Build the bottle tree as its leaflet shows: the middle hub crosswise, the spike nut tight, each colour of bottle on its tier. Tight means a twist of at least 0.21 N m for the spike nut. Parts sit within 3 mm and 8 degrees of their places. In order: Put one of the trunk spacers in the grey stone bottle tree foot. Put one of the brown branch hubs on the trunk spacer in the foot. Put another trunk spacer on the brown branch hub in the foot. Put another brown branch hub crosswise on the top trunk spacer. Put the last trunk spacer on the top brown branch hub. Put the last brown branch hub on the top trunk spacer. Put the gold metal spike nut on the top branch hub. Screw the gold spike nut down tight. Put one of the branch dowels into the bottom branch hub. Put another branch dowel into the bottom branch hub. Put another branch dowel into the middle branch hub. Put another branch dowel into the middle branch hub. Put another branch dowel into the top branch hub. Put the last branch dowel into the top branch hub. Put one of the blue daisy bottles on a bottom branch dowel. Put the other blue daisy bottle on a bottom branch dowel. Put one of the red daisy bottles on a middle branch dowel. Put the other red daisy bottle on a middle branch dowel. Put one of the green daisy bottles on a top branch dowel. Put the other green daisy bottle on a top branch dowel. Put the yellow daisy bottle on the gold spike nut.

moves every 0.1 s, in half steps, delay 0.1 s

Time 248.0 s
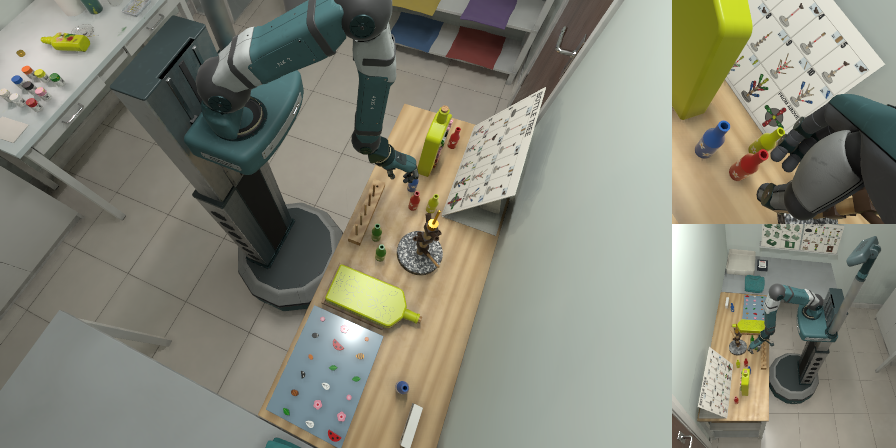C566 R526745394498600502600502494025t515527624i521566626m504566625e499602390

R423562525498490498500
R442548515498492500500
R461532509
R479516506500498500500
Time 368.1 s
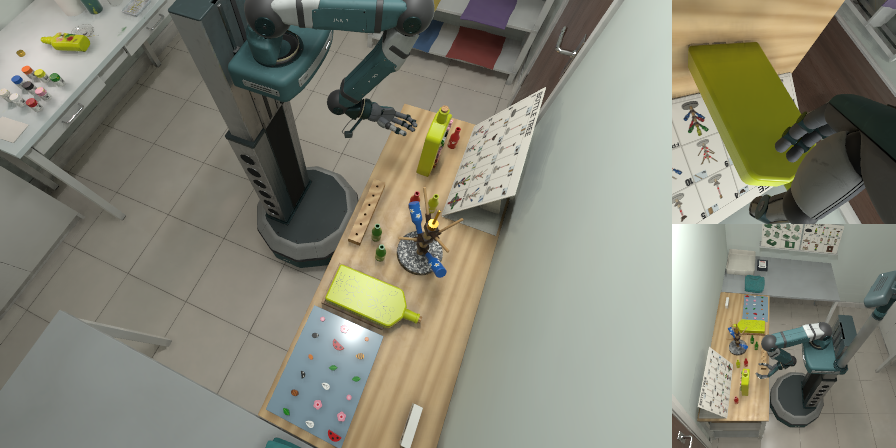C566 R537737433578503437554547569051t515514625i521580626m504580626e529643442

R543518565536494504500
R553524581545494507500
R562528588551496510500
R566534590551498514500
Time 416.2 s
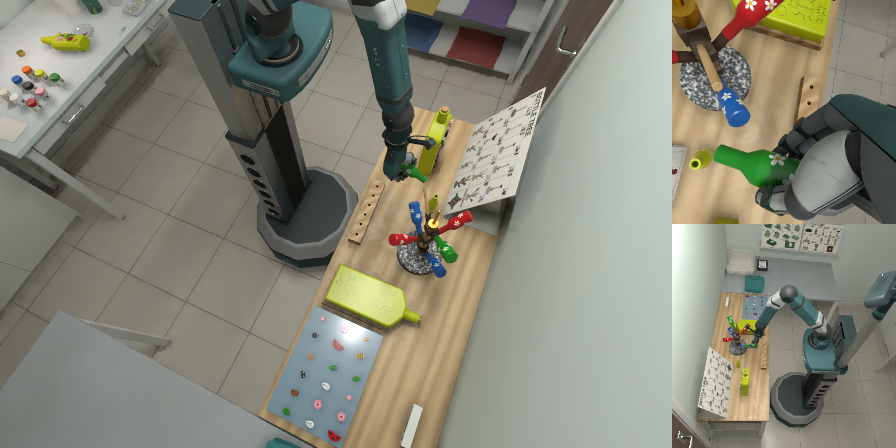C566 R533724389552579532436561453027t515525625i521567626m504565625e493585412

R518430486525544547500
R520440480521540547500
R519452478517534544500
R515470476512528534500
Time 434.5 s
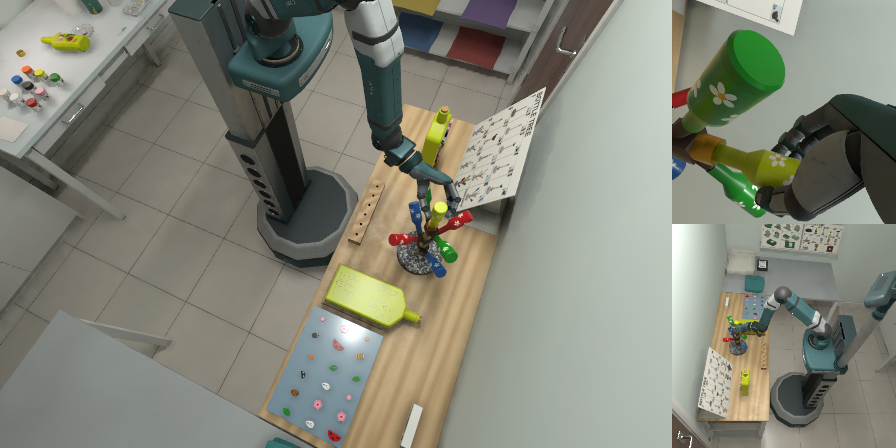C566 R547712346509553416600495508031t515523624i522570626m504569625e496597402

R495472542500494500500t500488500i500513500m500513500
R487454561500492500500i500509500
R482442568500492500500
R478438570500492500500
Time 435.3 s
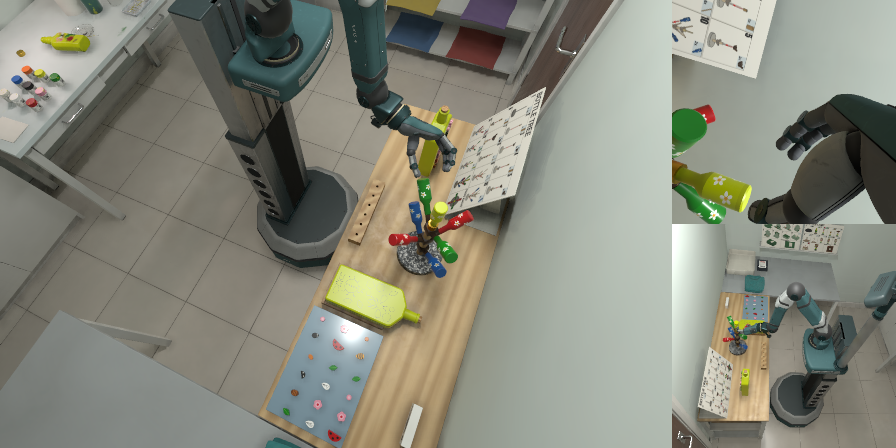C566 R542693369518553417598495518056t515511624i521582626m504582625e487578417

hold
hold
hold
hold
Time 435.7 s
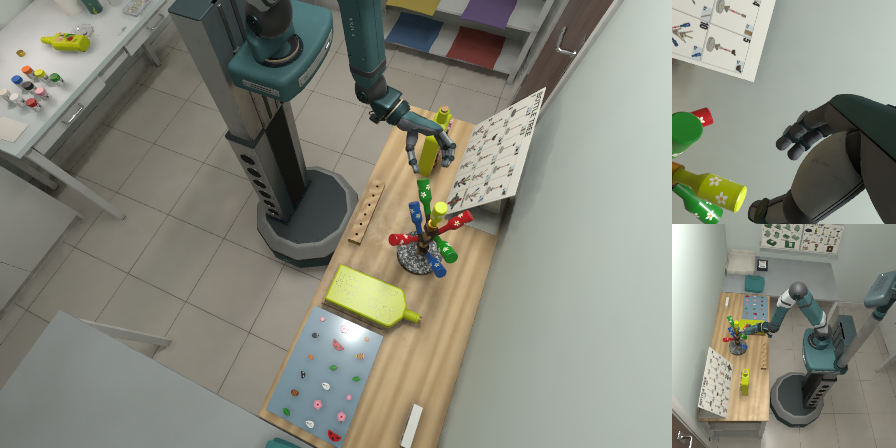C566 R541692370518553417598496519056t515511624i521582626m504582625e485576419

hold
hold
R500500500500500500500
hold
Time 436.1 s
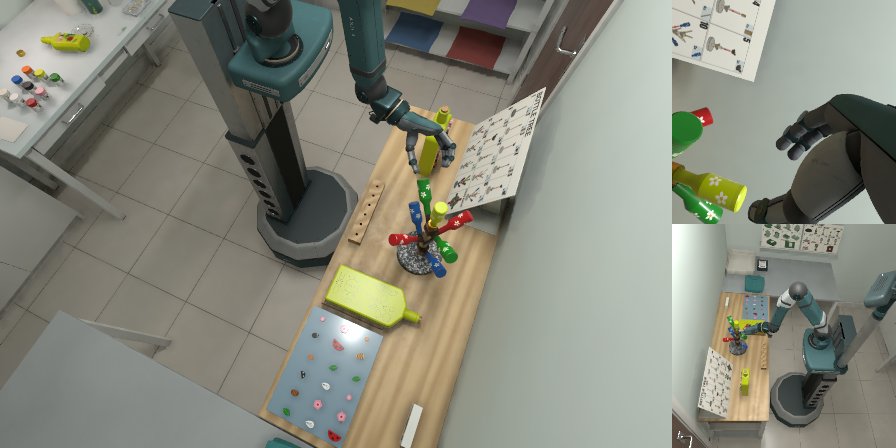C566 R541692370518553417598496519056t515511624i521582626m504582625e485576419

hold
hold
hold
hold
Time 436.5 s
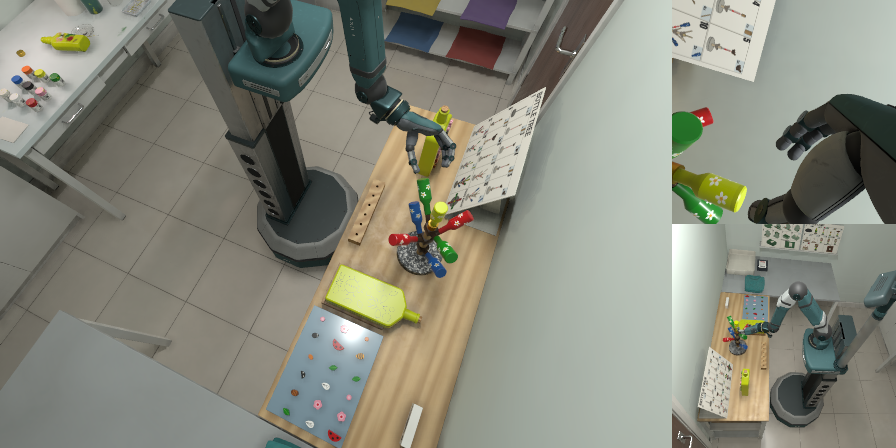C566 R541692370518553417598496519056t515511624i521582626m504582625e485576419

done
